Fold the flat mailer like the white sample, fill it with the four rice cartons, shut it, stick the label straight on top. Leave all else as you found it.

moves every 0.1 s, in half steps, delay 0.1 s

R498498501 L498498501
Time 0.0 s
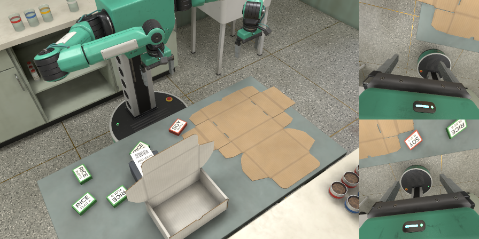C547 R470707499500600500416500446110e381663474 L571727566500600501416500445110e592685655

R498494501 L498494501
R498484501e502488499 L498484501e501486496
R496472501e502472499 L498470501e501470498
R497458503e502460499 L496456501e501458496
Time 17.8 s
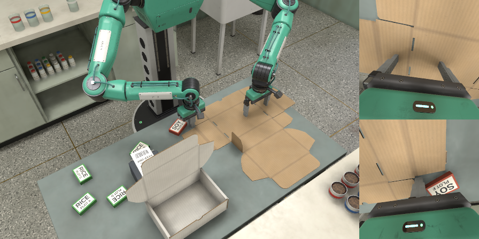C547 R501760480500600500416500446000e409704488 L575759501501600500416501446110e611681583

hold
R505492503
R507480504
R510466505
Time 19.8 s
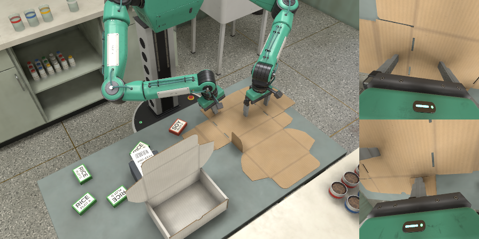C547 R528758497520597513418524448000e425712491 L575759501501600500416501446110e611681583

R481422487488500510540 L501524504
R475402474484500511540 L501508504
R478414461485500513540 L507490502499500502460
R501446433485502513540 L535474498498500501460
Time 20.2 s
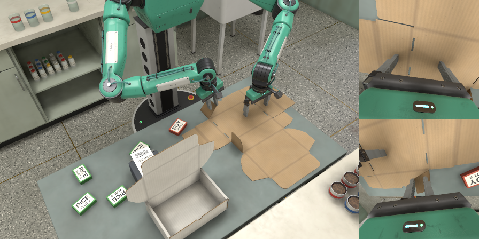C547 R524742493514599505417514446034e425705486 L575759501500600501416501446110e611681583

R525484415485502513540 L567460493498500501460e516474512
R535516414486500510540 L583458490498500501460e516472512
R533540423490500507528 L586462489498500501460e513476509
R523564445493500504500 L586472489500500500460
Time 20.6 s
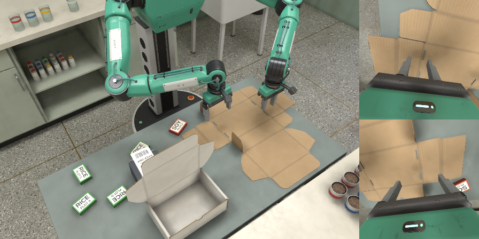C547 R529741475506600495416502446110e433698482 L589752499500600500416500446032e614677586

R517578466 L587478484500500500476
R511580480 L585494483
R509570487e514520512 L579508485
R505552494e511514509 L552514491
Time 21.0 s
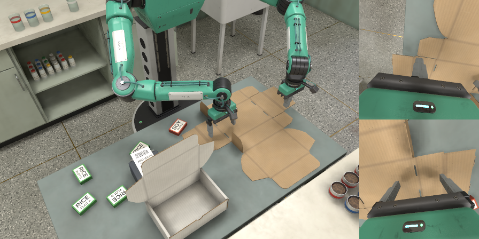C547 R533756468504600493416500446110e438702485 L608749495499600500416500446000e616674587

R502540499e509512508 L526510496
R499534502
L501504498
L501504496
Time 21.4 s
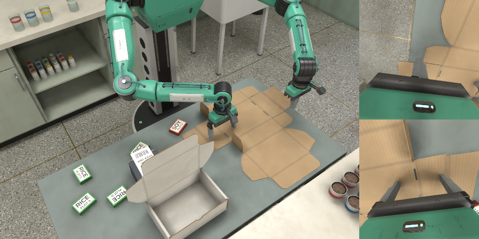C547 R533759467504600492416499446110e439702485 L613750495500600500416500446000e614675585

hold
hold
hold
L500530494
L501558489
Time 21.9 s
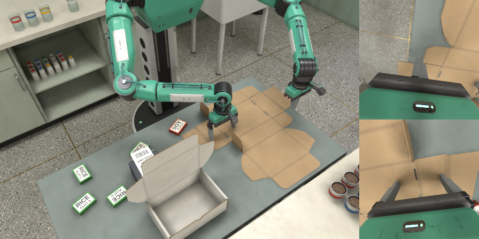C547 R533759467504600492416499446110e440702485 L613751494500600500416500446000e614676585

L500552492
L498526494
L492508494
L487504491
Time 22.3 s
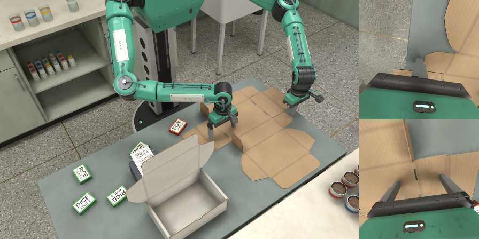C547 R533759467503600492416499446110e440702485 L613760493500600500416500446000e611681582

L488504493
L492502494
L493492496500502500500
L493480496e503482495
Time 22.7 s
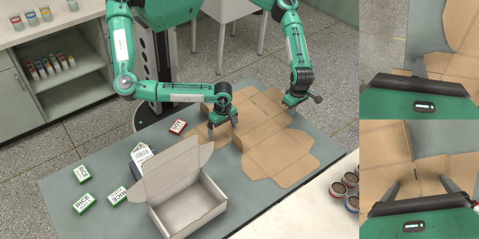C547 R533759467503600492416499446110e440702485 L612760492500600500416500446000e610681582

L489468493e503480497
L484460490e502480493
L477456486
L472458483
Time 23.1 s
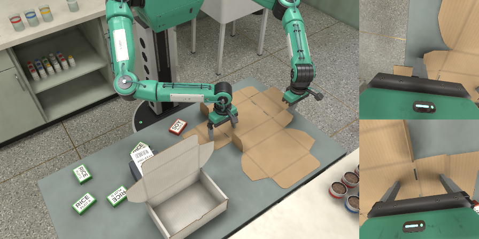C547 R533759467503600492416499446110e440702485 L611754492501600500415501447000e611677581

L464466477
L454478472
L441492463
L434506459499502504500
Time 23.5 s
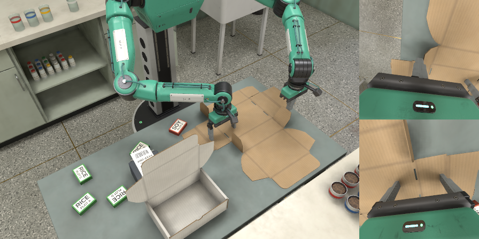C547 R533759467504600492416499446110e440702485 L605746488501600500415501447000e610673578

L436510461495500510500
L439518464489500518500
L451536469485500521500e483532491
L460548472485500521500e482538495
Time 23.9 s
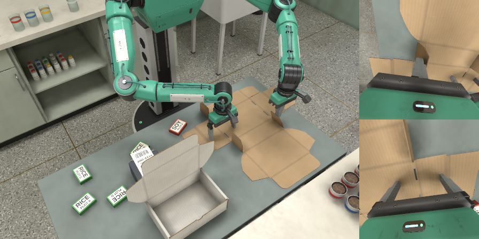C547 R533759467503600492416499446110e440702485 L592748480494600496415493447000e604677573

L474550483489500518500e485538500
L487540491491500513500
L497522497496500507500
L502502501
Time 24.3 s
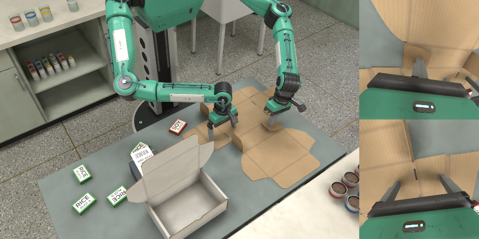C547 R533759467503600492416499446110e440702485 L585757476481597488417477449000e601684573

L508468506503500497500
L518428511504500493500
L528406517504500493500
L529412527506500492500e532446517
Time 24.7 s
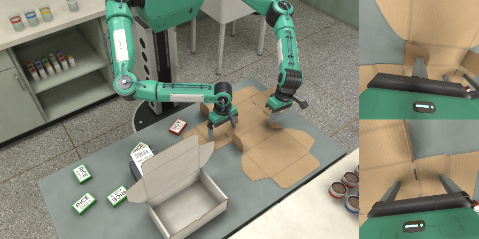C547 R533759467503600492416499446110e440702485 L587750477482598488417479448000e604681574

L519444555506500492500e544458537
L504476582506500492500
L496496597506500492500
L494500598506500492500
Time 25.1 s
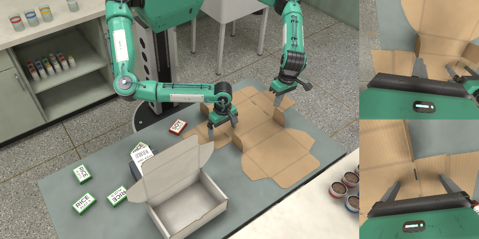C547 R533759467503600492416499446110e440703485 L591738488488599492416486448000e614672583

L492504598507500494500
L493504600507500494500
L492502598506500492500e532488566
L492504598506500492500e527488561
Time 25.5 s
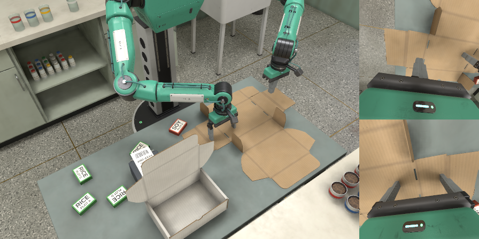C547 R533759467504600492416499446110e440703485 L589737510494600495415492447000e623671599

L491512597508500493500e522496558
L492524592507500494500e517506557
L493550573e512514548
L493570552
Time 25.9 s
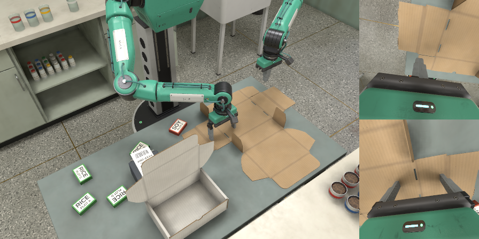C547 R533759467504600492416499446110e440702485 L587739530500600499415499447000e628670613

L493560527
L498532507
L499514498502500499500
hold
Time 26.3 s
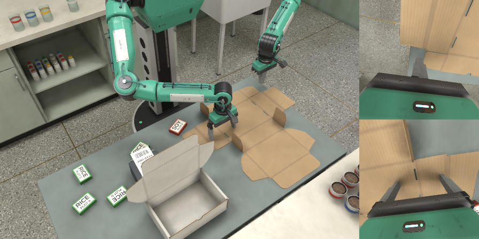C547 R533759467503600492416499446110e440702485 L586751538500600499415500447000e629674617

hold
hold
L498528499
L495554497
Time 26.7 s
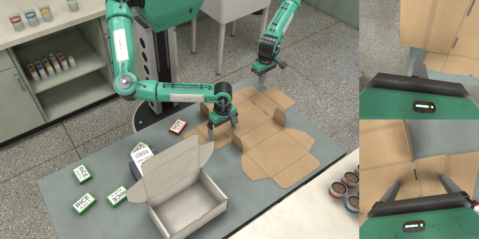C547 R533759467503600492416499446110e440702485 L586751538500600500415500447000e628675617

L496550499
L497526497
L492508494
L486504489
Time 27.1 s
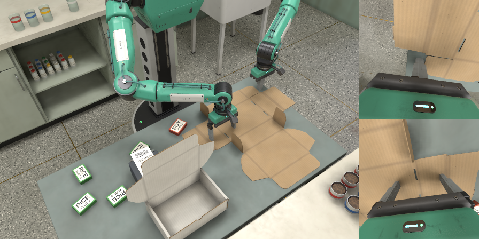C547 R533759467503600492416499446110e440702485 L585760538500600500415500447000e627679616

L487504491
L492502494
L494492495
L494480495
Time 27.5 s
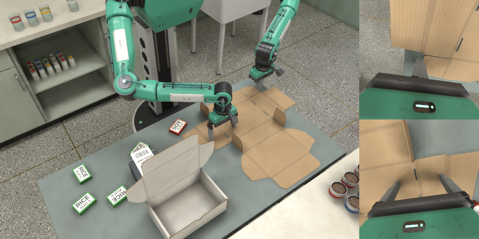C547 R533759467503600492416499446110e440702485 L584760537501600500415501447000e627679614

L492466494
L489460491e502480491
L481458487e500480485
L476458482e499482482
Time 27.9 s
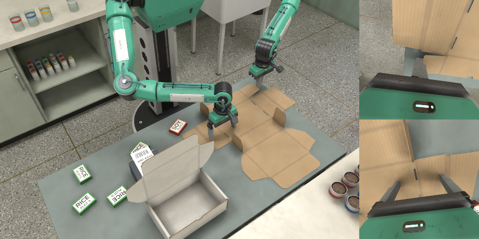C547 R533759467503600492416499446110e440702485 L583754536501600501415501447000e627677614

L466464479
L457474473
L443490465
L435504457497500505500
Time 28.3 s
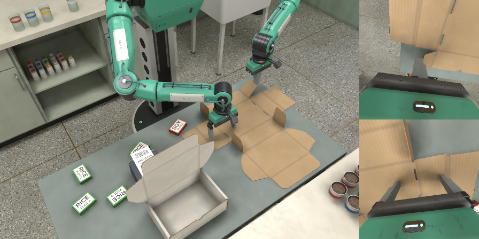C547 R533759467504600492416499446110e440702485 L577746533501600500415501447000e626674608

L435510457493500511500
L441520463489500518500e485522477
L451536469487500520500e487534491
L461548474487500520500e489544503
